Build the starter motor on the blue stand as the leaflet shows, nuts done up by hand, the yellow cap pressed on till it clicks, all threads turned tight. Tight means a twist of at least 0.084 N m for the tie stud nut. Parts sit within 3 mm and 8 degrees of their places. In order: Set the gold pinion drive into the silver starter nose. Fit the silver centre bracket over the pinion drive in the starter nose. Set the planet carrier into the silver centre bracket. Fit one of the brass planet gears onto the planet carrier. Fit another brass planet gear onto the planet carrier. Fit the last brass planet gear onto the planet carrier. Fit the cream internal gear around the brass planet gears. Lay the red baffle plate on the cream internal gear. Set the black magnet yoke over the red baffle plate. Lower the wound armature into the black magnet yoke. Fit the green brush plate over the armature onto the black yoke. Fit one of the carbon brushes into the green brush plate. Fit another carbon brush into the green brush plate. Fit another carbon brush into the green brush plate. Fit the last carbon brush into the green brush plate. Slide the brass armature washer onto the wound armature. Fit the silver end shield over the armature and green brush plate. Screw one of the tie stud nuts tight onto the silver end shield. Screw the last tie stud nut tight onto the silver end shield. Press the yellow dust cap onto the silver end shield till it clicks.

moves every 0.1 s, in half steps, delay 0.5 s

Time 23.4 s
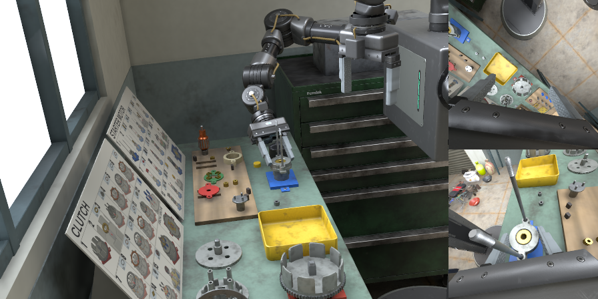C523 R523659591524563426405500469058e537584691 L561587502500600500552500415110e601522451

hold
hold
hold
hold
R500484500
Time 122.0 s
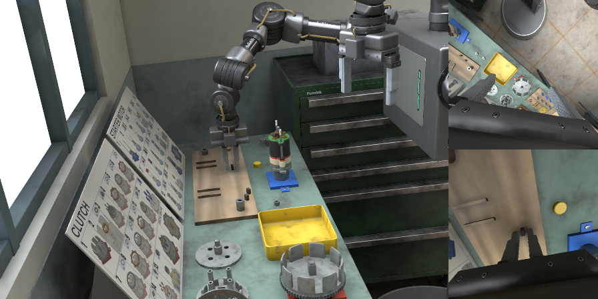C523 R487670611500600500600500506018e524572653 L561587502500600500552500415110e601522451

hold
hold
hold
hold
R500484500
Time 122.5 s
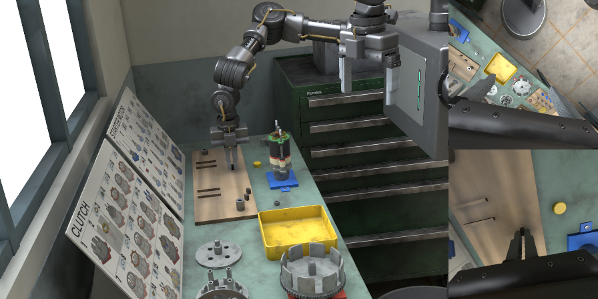C523 R488670611500600500600500506007e524572654 L561587502500600500552500415110e601522451

R504466498500498500500
R515436489500488500500
R531416480502476500500
R551404472500464500500
R562408465500456498500
R570414459500452498500e530428493
R574420456500452498500e531428484
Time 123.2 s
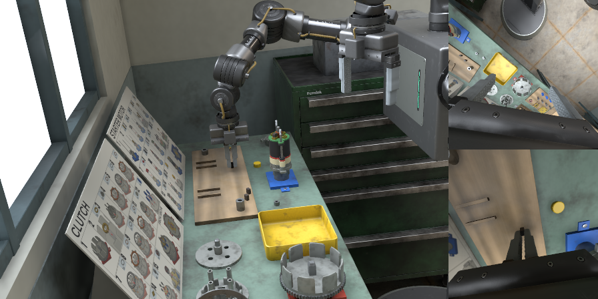C523 R488666611500600500600500508007e525568654 L561587502500600500552500415110e601522451

R578424454500452500500
R582428452500454500500
R584436450500456498500
R580444452500460498500
